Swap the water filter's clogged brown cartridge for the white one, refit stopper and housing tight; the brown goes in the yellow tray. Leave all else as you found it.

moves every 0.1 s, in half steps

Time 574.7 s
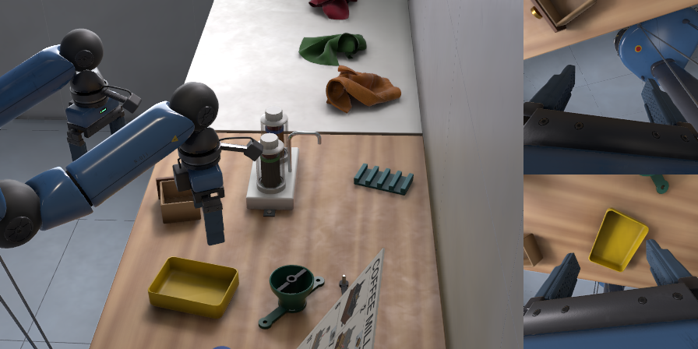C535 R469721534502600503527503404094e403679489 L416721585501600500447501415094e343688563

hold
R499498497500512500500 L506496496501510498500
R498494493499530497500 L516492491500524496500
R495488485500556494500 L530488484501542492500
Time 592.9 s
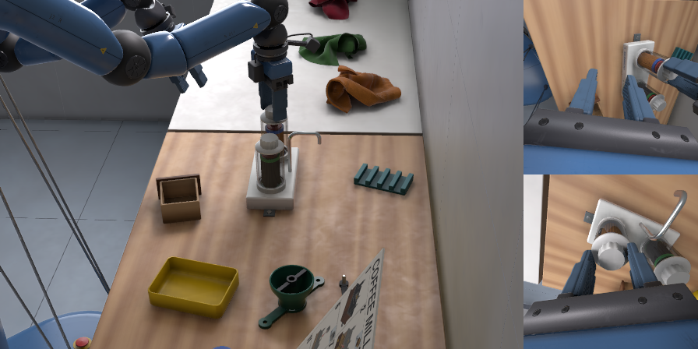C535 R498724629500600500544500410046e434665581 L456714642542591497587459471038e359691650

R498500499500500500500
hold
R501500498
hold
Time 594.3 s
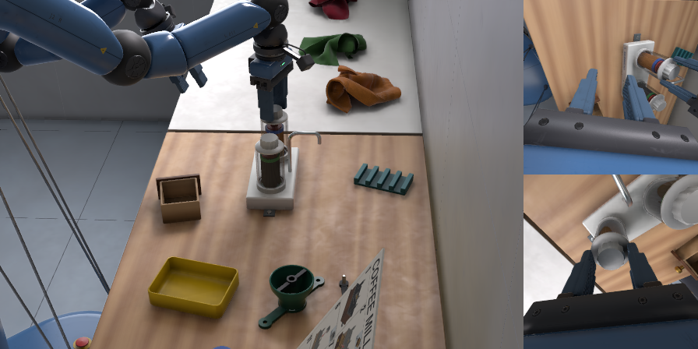C535 R498724629500600500442500419046e434665581 L456714642542591497587459471038e359691650

R498500499500618500500
R500500500500618500500
R500500500500616500500
R500498500500616500500
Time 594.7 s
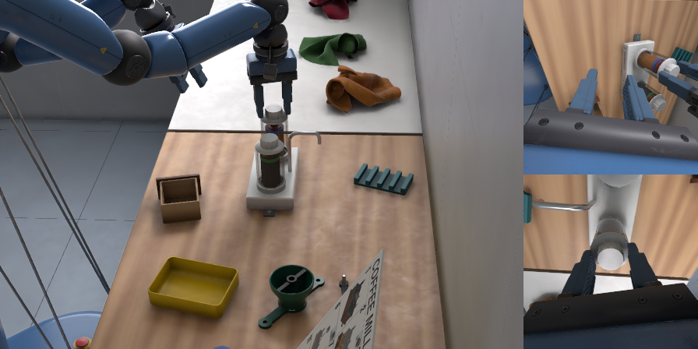C535 R498724629500600500400500494046e434665581 L456714642542591497587459471038e359691650

R500500500500616500500
R500500500500618500500
R498500499500618500500
R498498499500616500500
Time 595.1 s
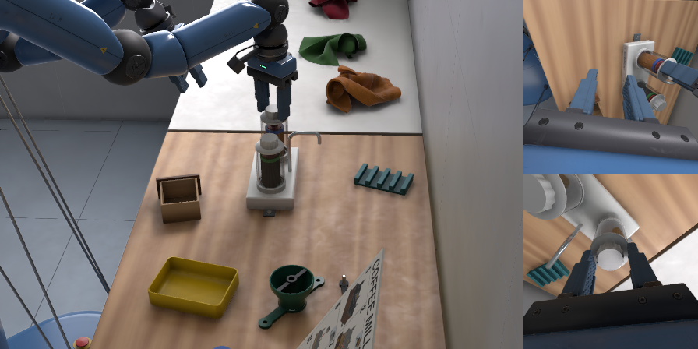C535 R498724629500600500433500575046e434665581 L456714642542591497587459471038e359691650

R500498500500616500500
R500500500500618500500
R500500500500618500500
R500500500500616500500
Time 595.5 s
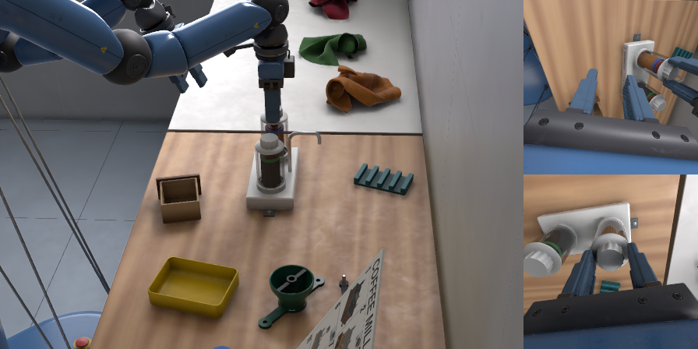C535 R498724629500600499505501600046e434664581 L456714642542591497587459471038e359691650

R500500500501616498500
R498500499501618498500
R498498499500618500500
R500498500500616500500
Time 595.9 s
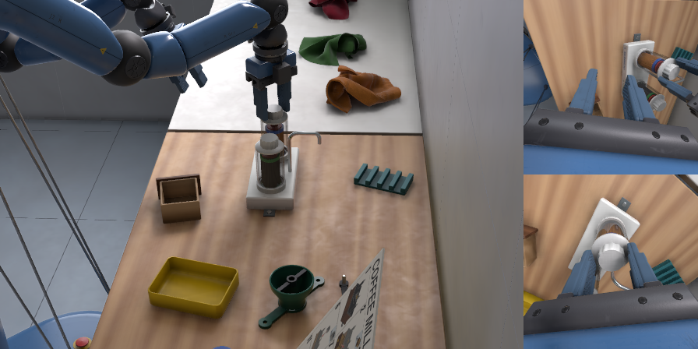C535 R498724629500600500587500549046e434665581 L456714642542591497587459471038e359691650

R500500500500616500500
R500500500500616500500
R500498500500614500500
R500500500500598500500
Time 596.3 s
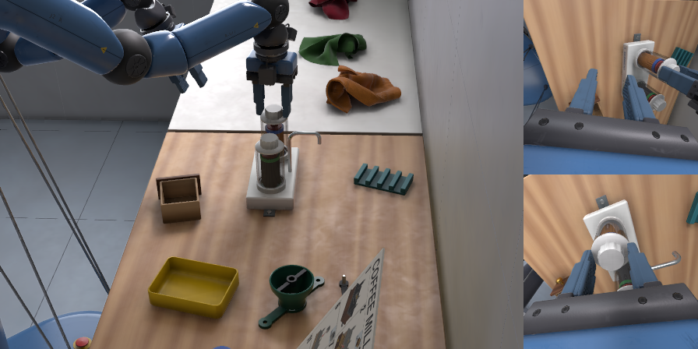C535 R498723629500600500593500464046e434665581 L456714642542591497587459471038e359691650

R500500500501574498478
R500500500501544498500
R498500499500514500500
R500498500500476500500
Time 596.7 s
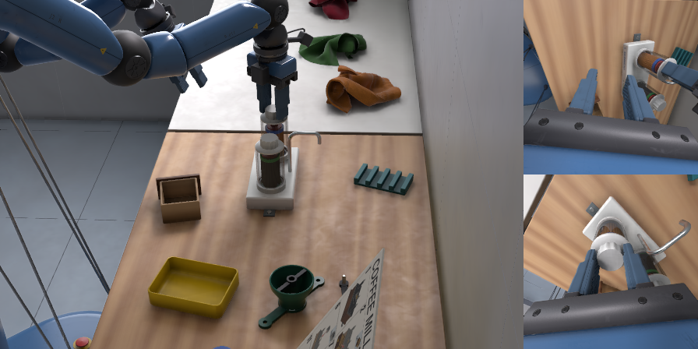C535 R498724629500600500574500433035e434665581 L456714642542591497587459471038e359691650

R497498501500440500500
R498498499500410500500
R498498499499392502500
R498498499499384502500
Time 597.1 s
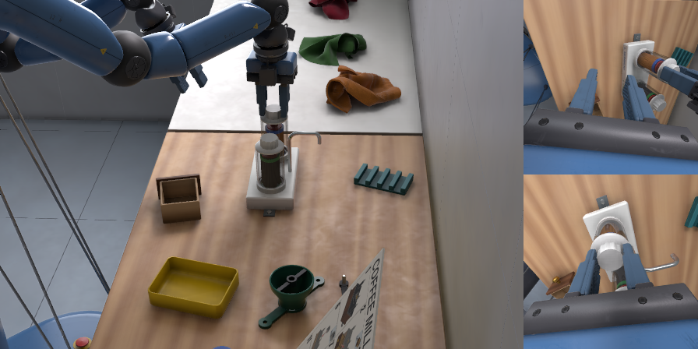C535 R498724629500600500599500489035e434665581 L457714642542591497587459471038e359691650

R498498499500382500500
R498496499500382500500
R498494499500382500500
R497492501500382500500
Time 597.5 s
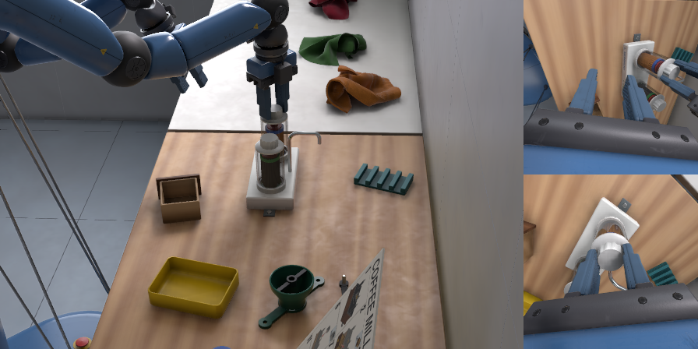C535 R498724629500600500578500563035e433665581 L457714642542591497587459471038e359691650

R497490501500384500500
R499490502500382500500
R500490500500382500500
R498490499500382500500
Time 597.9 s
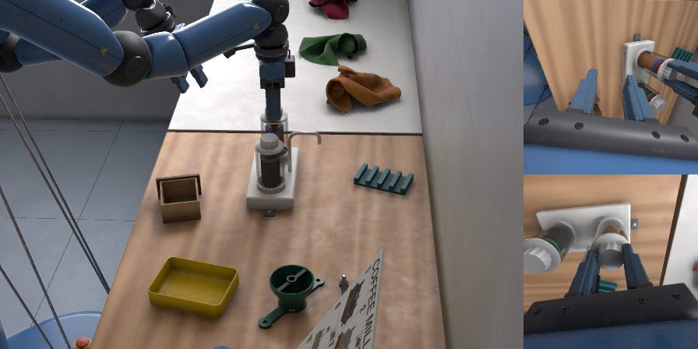C535 R498723629500600500489500599035e434665581 L457714642542591497587459471038e359691650

R499490502500382500500
R499490502500382500500
R497490501501382498500
R497490501501384498500
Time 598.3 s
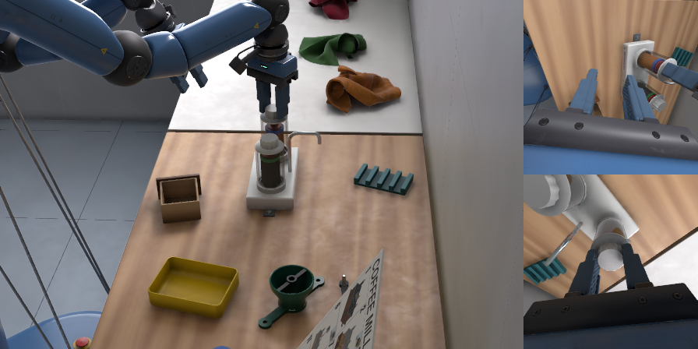C535 R498723629500600500415500553035e434665581 L457714642542591497587459471038e359691650

R499490502500384500500
R497490501500382500500
R497490501501382498500
R497490501500382500500
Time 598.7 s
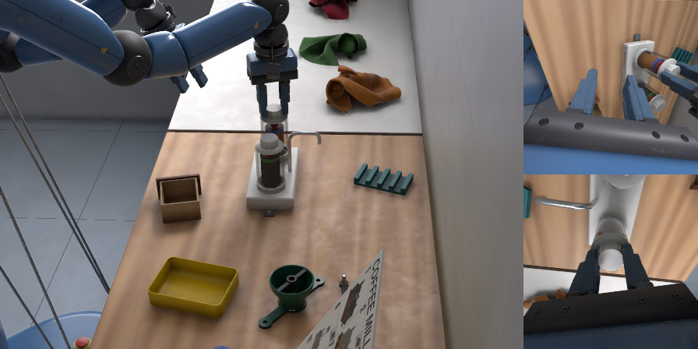C535 R498723629500600500406500467035e434665581 L457714642542591497587459471038e359691650

R498492499500382500500
R498500499500382500500
R499502497500382500500
R501500498500384500500
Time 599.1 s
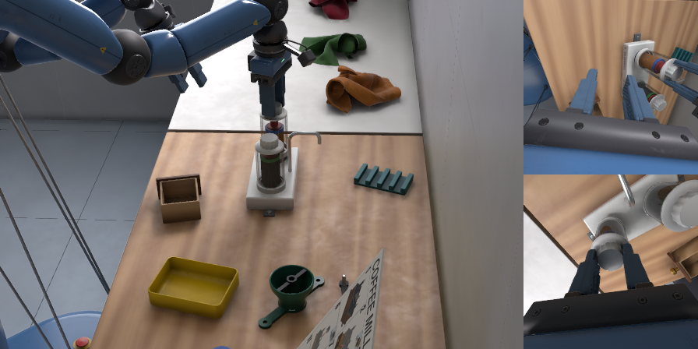C535 R498722629500600500457500410035e434665581 L456714642542591497587459471038e358691650

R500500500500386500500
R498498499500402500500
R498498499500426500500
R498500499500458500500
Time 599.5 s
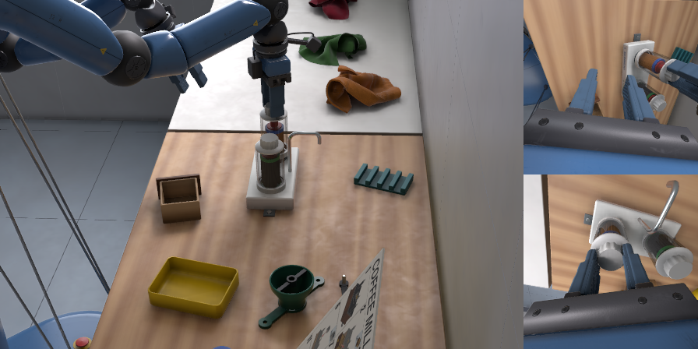C535 R498722629500600500539500408035e434665581 L456714642542591497587459471038e359691650

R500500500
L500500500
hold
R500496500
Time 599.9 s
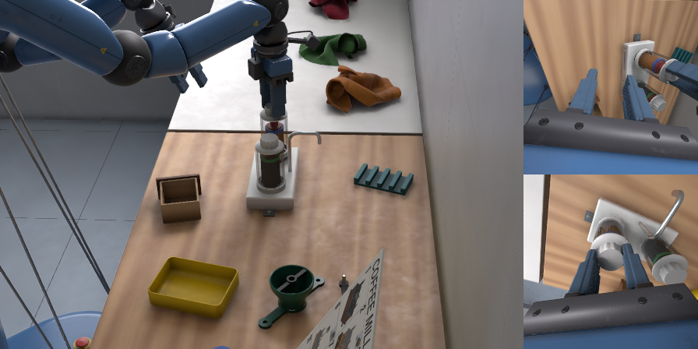C535 R498722629500600500544500410035e434665581 L457714642542591497587459471038e359691650

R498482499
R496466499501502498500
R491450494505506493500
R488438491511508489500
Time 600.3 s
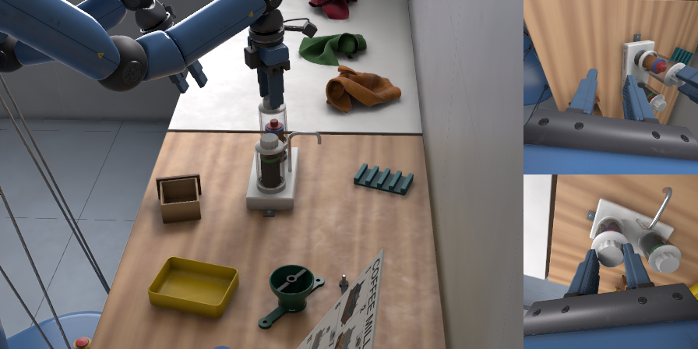C535 R497713628504600503542501409036e432667580 L457714643542591497587459471038e359691650

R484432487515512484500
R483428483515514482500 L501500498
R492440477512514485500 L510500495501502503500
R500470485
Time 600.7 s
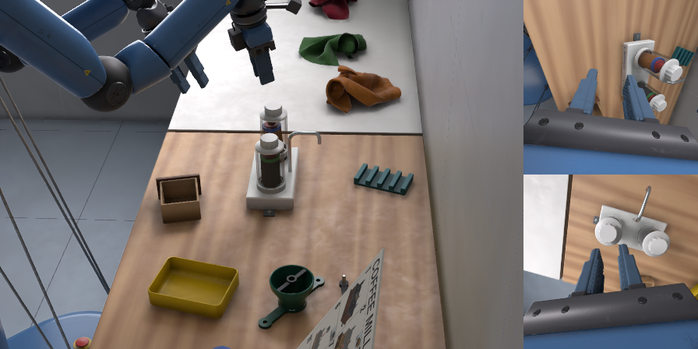C535 R494700624517598512533506406024e426674574 L458714642541591497587460470038e360691650

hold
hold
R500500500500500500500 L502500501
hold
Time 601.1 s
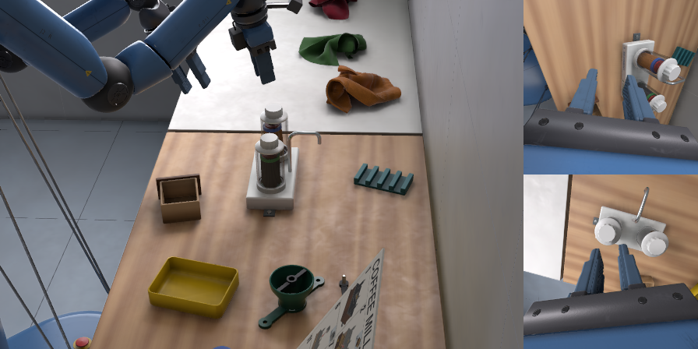C535 R495700624516598512533506406024e426674574 L458714642541591497587460470038e361691650

R498500499
R500500500500502500528
R502506501500514504500
R503514503501530509500
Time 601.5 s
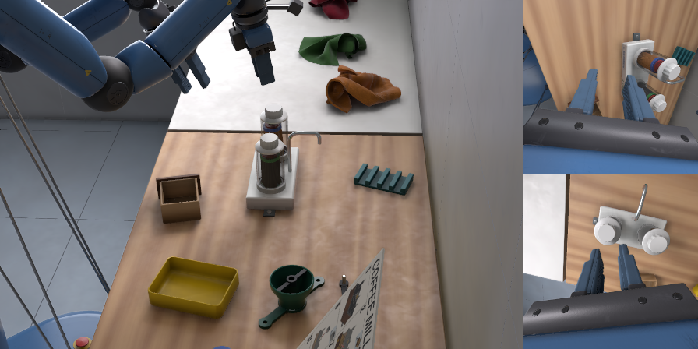C535 R495701624515598511526507404026e426674574 L458714642541591497587460470038e361691650

R505526509501554513500
R508534512500574517500
R508538514499584519500
R508540514498586516500
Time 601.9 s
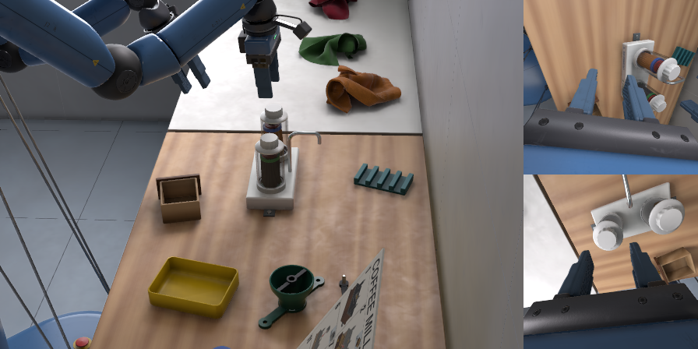C535 R496709627506600505469506405052e430670578 L458714642541591497587460470038e361691650

R508540512495580513500
R505538509496568511500
R502538505497542507500
R501540503499516502500
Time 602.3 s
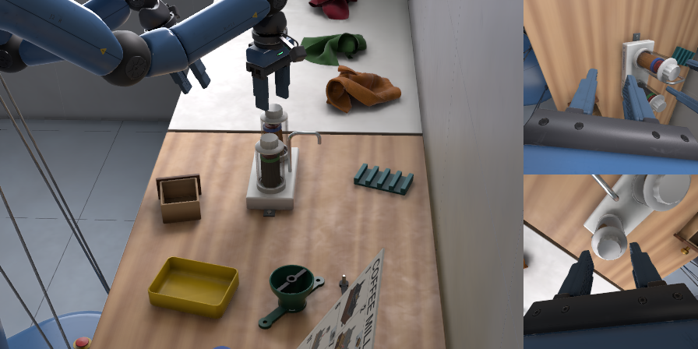C535 R498718628500600500433500426052e434665581 L458714642541591497587460470038e361691650

R500534500500504500500
R498528499500500500472
R500516500
R500506500
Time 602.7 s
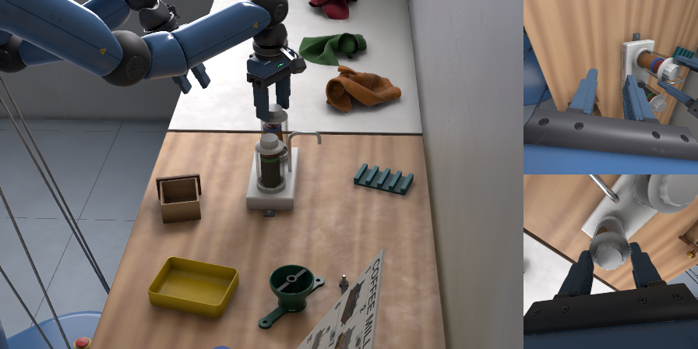C535 R498723628500600500433500426048e433665581 L458714642541591497587460470038e361691650

hold
R500500500
hold
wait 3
R499496497
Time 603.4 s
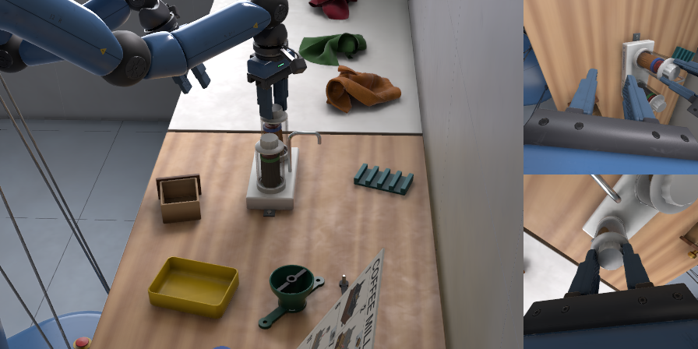C535 R498723629500600500433500426035e433665581 L458714642541591497587460470038e361691650

R499492497500496500500
R499492497500476500500
R498492499500450500500
R498492499500422500500
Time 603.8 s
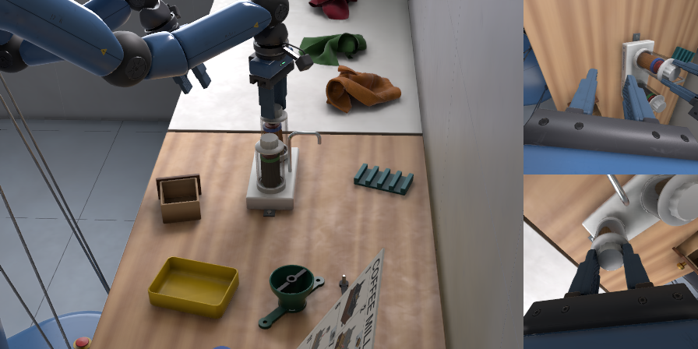C535 R498723628500600500454500411035e433665581 L458714642541591497587460470038e361691650

R498494499500408500500
R498498499500404500500
R500498500500404500500
R502498501500418500500
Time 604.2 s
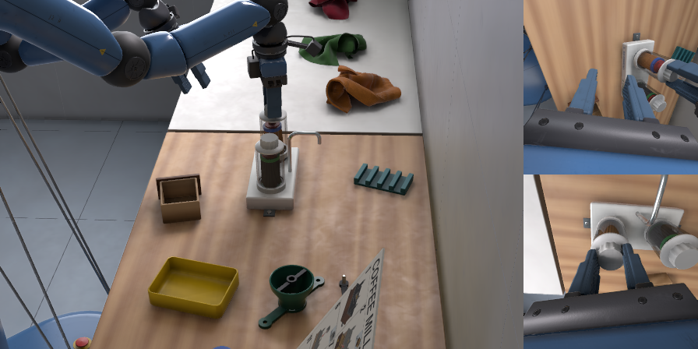C535 R498722628500600500524500403035e433665581 L458714642541591497587460470038e361691650

R500498500500438500500
R498500499500466500500
R498500499
hold
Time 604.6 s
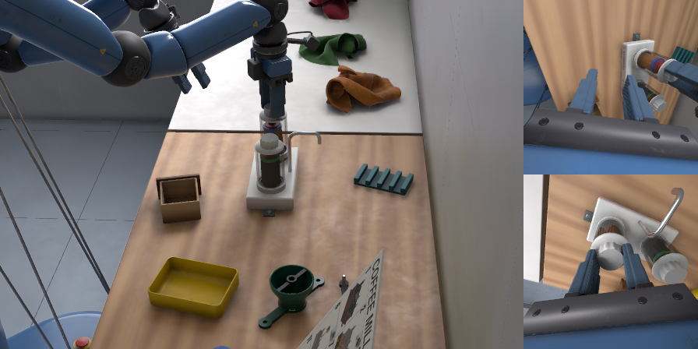C535 R498722628500600500544500410035e433665581 L458714642541591497587460470038e361691650

R500498500500500500500
hold
R500496500
R499482502501500498500
R499466502501502496500
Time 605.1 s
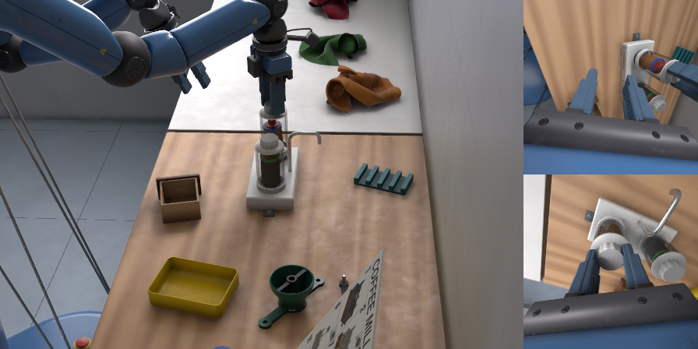C535 R498719629501600500544500410035e433665581 L458714642541591497587460470038e361691650

R495452496505506493500
R488440491509508488500
R484430487513512484500
R482426485515514482500 L501500498
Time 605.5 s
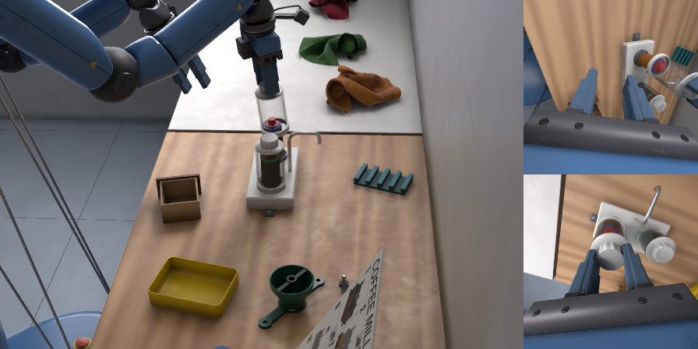C535 R496708627510599507538502408035e428671577 L458714642541591497587460470038e361691650

R492432476515516484500 L513500494500500504500
R509442461514518486500 L532504489503502510500
R533454438515522489500 L561510481503504519500
R554468418514524492500 L586512473503504525500
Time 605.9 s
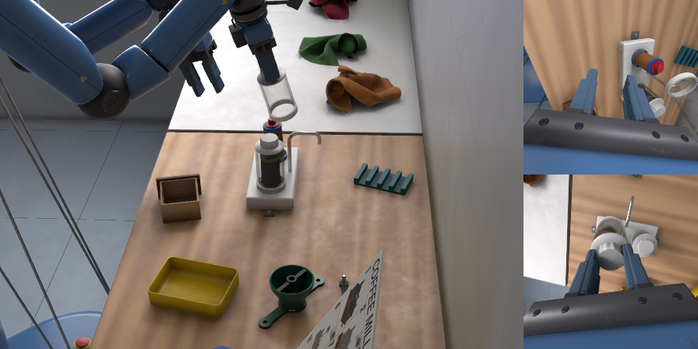C535 R499693616523596517523511403035e425676570 L468715639531595497590470468038e373691649

R565500410507524498500 L599512466504504529500
R567530410500522506500 L604512465503506531500
R561556421491520518500 L599512468504506529500
R552574428485518526500 L589510470502504527500
